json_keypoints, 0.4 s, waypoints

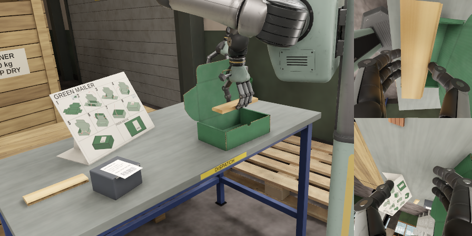R 518 -317 226, 33 38 -87, -94 12 -31, 75, tips 0 -47 145, 23 46 147, 0 46 147, -23 46 147. L 301 -30 170, 6 -2 -100, 93 -37 6, 50, tips 0 39 144, 23 -29 146, 0 -28 146, -23 -28 146. Base. Camera -151 1104 541, 51 -79 -33, -85 -52 -8
{"right": {"points": [478.1, -362.3, 329.8, 562.8, -323.0, 240.5, 472.8, -311.4, 211.2], "thumb": [0.0, -47.1, 145.1], "index": [23.0, 45.7, 146.9], "middle": [0.0, 45.9, 146.8], "ring": [-23.0, 45.9, 146.8]}, "left": {"points": [293.9, -27.3, 289.6, 333.3, -42.3, 172.1, 268.8, -16.8, 167.7], "thumb": [0.0, 38.8, 144.5], "index": [23.0, -28.6, 146.4], "middle": [0.0, -28.4, 146.3], "ring": [-23.0, -28.3, 146.2]}, "base": [0.0, 0.0, 0.000]}

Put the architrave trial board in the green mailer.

{"right": {"points": [478.2, -361.7, 330.0, 562.9, -322.4, 240.8, 472.8, -310.8, 211.4], "thumb": [0.0, -47.2, 145.1], "index": [23.0, 45.2, 146.8], "middle": [0.0, 46.2, 146.8], "ring": [-23.0, 45.6, 146.4]}, "left": {"points": [313.0, -73.8, 253.3, 344.7, -86.7, 135.0, 294.0, -65.9, 131.9], "thumb": [0.0, 20.3, 141.3], "index": [23.0, -20.9, 144.9], "middle": [0.0, -20.4, 144.7], "ring": [-23.0, -20.5, 144.7]}, "base": [-0.2, 0.1, 0.000]}
